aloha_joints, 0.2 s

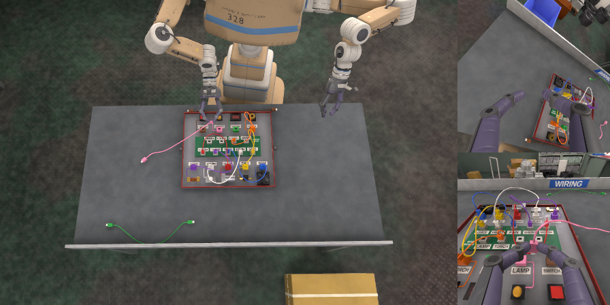R joints 95 13 -121 117 -58 -69 -90, 483 -108 104, 83 17 -52, 17 -98 -5, 8, tips 0 -13 146, 0 12 146. L joints 141 57 -120 121 -69 -3 -77, 464 351 283, 59 -2 -81, 53 -75 41, 27, tips 0 22 146, 0 -22 146. Torso joints 482. Base. Camera 1093 77 1437, -33 -6 -94, -16 99 0
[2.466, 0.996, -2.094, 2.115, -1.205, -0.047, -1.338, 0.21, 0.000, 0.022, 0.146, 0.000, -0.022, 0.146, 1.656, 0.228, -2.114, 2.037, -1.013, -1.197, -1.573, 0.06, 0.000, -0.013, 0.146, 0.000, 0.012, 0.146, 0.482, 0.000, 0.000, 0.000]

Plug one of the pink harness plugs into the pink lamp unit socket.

[2.467, 0.995, -2.094, 2.115, -1.206, -0.047, -1.337, 0.22, 0.000, 0.022, 0.146, 0.000, -0.022, 0.146, 1.434, 0.132, -2.012, 1.894, -1.218, -1.447, -1.531, 0.00, 0.000, 0.008, 0.135, 0.000, -0.018, 0.128, 0.482, 0.000, 0.000, 0.000]
